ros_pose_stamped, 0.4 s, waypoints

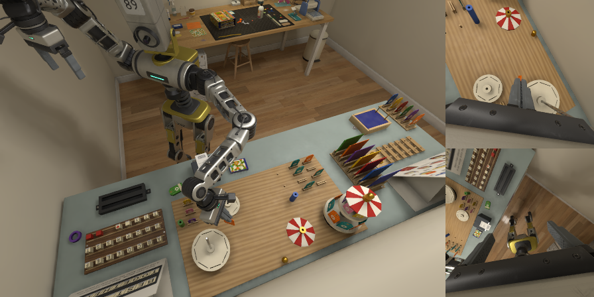R 398 -67 566, 0 0 -100, 0 -100 0, 110. L 492 532 189, -7 50 -87, 99 12 -1, 1. Base. Camera 682 620 921, -51 -27 -82, -44 90 -2
right_pose: {position: {x: 0.3976, y: -0.0667, z: 0.5655}, orientation: {x: -1.000, y: 0.001, z: -0.001, w: 0.001}}
right_gripper: {position: 0.1100}
left_pose: {position: {x: 0.4915, y: 0.5316, z: 0.1889}, orientation: {x: -0.643, y: -0.720, z: -0.169, w: 0.197}}
left_gripper: {position: 0.0009}
base: {forward: 0.0000, left: 0.0000, turn_left: 0.000}

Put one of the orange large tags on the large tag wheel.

right_pose: {position: {x: 0.3975, y: -0.0669, z: 0.5659}, orientation: {x: -1.000, y: 0.001, z: -0.001, w: 0.001}}
left_pose: {position: {x: 0.5305, y: 0.4972, z: 0.1489}, orientation: {x: -0.684, y: -0.680, z: -0.187, w: 0.189}}
left_gripper: {position: 0.0005}
base: {forward: 0.0005, left: -0.0001, turn_left: 0.000}
